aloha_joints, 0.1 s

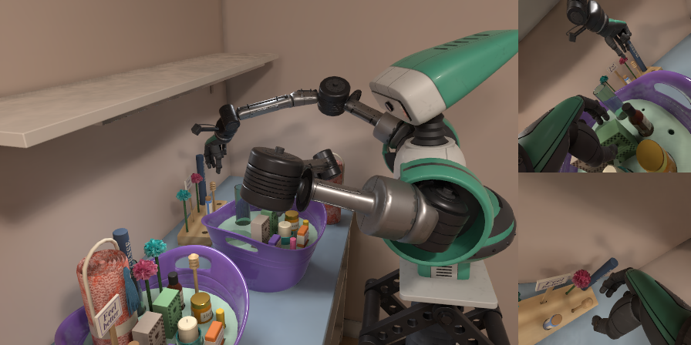R joints 123 24 -125 67 82 -72 85, 677 -226 218, 2 -2 -100, 74 -67 2, 41, tips 15 19 124, 23 75 125, 6 75 125, -10 40 66, -21 39 60. L joints 115 23 -104 130 45 -88 107, 422 -36 192, 31 -2 -95, -95 10 -31, 43, tips 15 -18 124, 24 -76 125, 6 -76 125, -10 -40 63, -21 -39 57. Torso joints 251. Base. Camera 135 889 684, 30 -88 -37, -95 -32 -2
[2.006, 0.400, -1.818, 2.270, 0.781, -1.532, 1.869, 0.45, 0.015, -0.018, 0.124, 0.024, -0.076, 0.125, 0.006, -0.076, 0.125, -0.010, -0.040, 0.063, -0.021, -0.039, 0.057, 2.144, 0.420, -2.184, 1.177, 1.439, -1.264, 1.483, 0.42, 0.015, 0.019, 0.124, 0.023, 0.075, 0.125, 0.006, 0.075, 0.125, -0.010, 0.040, 0.066, -0.021, 0.039, 0.060, 0.251, 0.000, 0.000, 0.000]

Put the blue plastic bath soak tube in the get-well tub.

[2.035, 0.451, -1.787, 2.289, 0.821, -1.515, 1.820, 0.45, 0.015, -0.018, 0.124, 0.024, -0.076, 0.125, 0.006, -0.075, 0.125, -0.010, -0.040, 0.064, -0.020, -0.039, 0.059, 2.083, 0.346, -2.153, 1.156, 1.356, -1.347, 1.641, 0.39, 0.015, 0.023, 0.124, 0.023, 0.072, 0.125, 0.006, 0.073, 0.125, -0.010, 0.040, 0.065, -0.021, 0.039, 0.059, 0.252, 0.000, 0.000, 0.000]
